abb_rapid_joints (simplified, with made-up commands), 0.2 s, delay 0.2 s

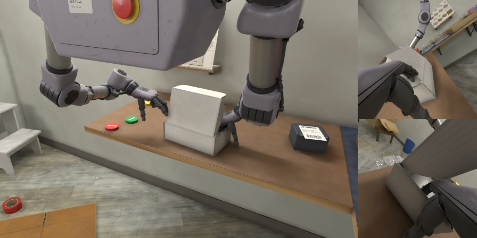R joints 29 -3 43 -146 80 71, 498 -43 838, 3 0 -100, -20 98 -1, 96, tips 15 -12 123, 26 106 124, 5 107 126, -11 39 66, -27 38 60. L joints 5 26 69 -93 83 78, 420 239 919, 7 -37 -92, -16 91 -38, 96, tips 15 12 123, 26 -105 124, 5 -94 127, -11 -40 66, -27 -37 60. Torso joints 587. Base. Camera -383 -290 1350, 81 41 -42, 46 -89 2
T_ROB_R: MoveAbsJ [28.7,-2.8,43.0,-145.7,79.6,70.6], v10, fine, tool0;
T_ROB_R: g_MoveTo 96.0;
T_ROB_R: Set_thumb [14.8,-12.1,123.0];
T_ROB_R: Set_index [25.9,105.6,124.4];
T_ROB_R: Set_middle [5.0,107.5,125.9];
T_ROB_R: Set_ring [-11.2,38.9,66.1];
T_ROB_R: Set_little [-27.1,37.7,59.6];
T_ROB_L: MoveAbsJ [5.2,26.2,69.0,-92.9,82.7,78.4], v10, fine, tool0;
T_ROB_L: g_MoveTo 96.0;
T_ROB_L: Set_thumb [14.9,12.0,123.1];
T_ROB_L: Set_index [25.9,-105.2,124.2];
T_ROB_L: Set_middle [5.0,-93.8,126.8];
T_ROB_L: Set_ring [-11.3,-39.8,65.9];
T_ROB_L: Set_little [-27.0,-37.5,60.0];
Set_torso [587.2];
Set_base [0.0,0.0,0.0];

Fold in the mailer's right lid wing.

T_ROB_R: MoveAbsJ [28.0,-3.3,42.7,-150.1,79.3,71.4], v100, fine, tool0;
T_ROB_R: g_MoveTo 95.6;
T_ROB_R: Set_thumb [14.8,-11.7,123.4];
T_ROB_R: Set_index [26.2,105.7,124.4];
T_ROB_R: Set_middle [5.0,103.9,128.1];
T_ROB_R: Set_ring [-11.2,39.9,66.1];
T_ROB_R: Set_little [-26.8,37.8,59.6];
T_ROB_L: MoveAbsJ [17.9,19.0,54.9,-104.0,98.0,67.5], v300, fine, tool0;
T_ROB_L: Set_thumb [14.8,12.4,122.6];
T_ROB_L: Set_index [25.9,-103.0,125.2];
T_ROB_L: Set_middle [5.0,-121.1,121.5];
T_ROB_L: Set_ring [-11.1,-39.8,66.6];
T_ROB_L: Set_little [-26.7,-37.5,59.9];
Set_torso [586.2];
Set_base [0.0,-0.1,0.0];
